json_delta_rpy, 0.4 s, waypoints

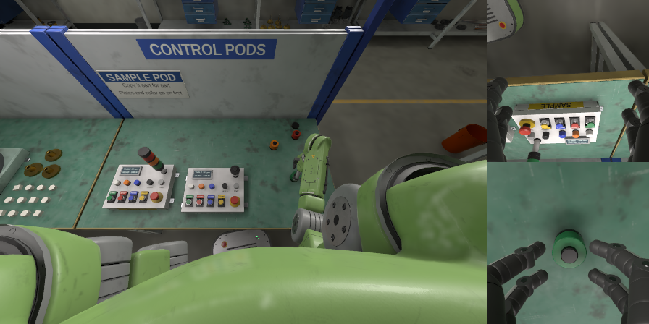R 383 -348 70, 0 0 -100, -94 34 0, 47, tips 18 -32 147, 18 31 147, -18 32 146, -18 -32 147. L 151 576 184, 31 -9 -95, 28 96 0, 126, tips 18 74 147, 18 -74 147, -18 -74 147, -18 74 147. Base. Head -10 62. Camera 94 -10 834, 46 -8 -88, -18 -98 0

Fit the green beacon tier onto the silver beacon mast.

{"right": {"position": {"x": -1.9, "y": 1.1, "z": -31.3}, "grip": 0.38, "thumb": {"thumb_x": 0.3, "thumb_y": 0.0, "thumb_z": -0.1}, "index": {"index_x": 0.0, "index_y": 0.4, "index_z": -0.4}, "middle": {"middle_x": 0.0, "middle_y": 0.5, "middle_z": -0.8}, "ring": {"ring_x": 0.0, "ring_y": -0.3, "ring_z": 0.2}}, "left": {"position": {"x": 0.1, "y": -0.1, "z": 0.1}}}
